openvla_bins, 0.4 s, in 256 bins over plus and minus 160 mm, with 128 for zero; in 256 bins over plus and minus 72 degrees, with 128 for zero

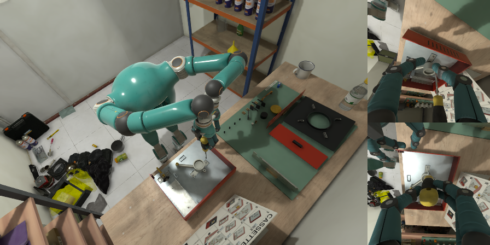R 88 80 789, 12 56 82, 75 48 -45, 22, tips 0 -21 144, 12 17 146, -12 20 146. L 117 47 920, -3 79 61, 88 31 -36, 42, tips 0 15 146, 12 -15 147, -12 -74 146. Base. Camera 972, -13 -54 -83

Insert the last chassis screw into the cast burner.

131 137 148 130 127 128 15 128 128 128 128 128 128 128 128 128 128 128 128 128 128 128 86 128 128 128 128 128 128 128 128 128 128 128 128
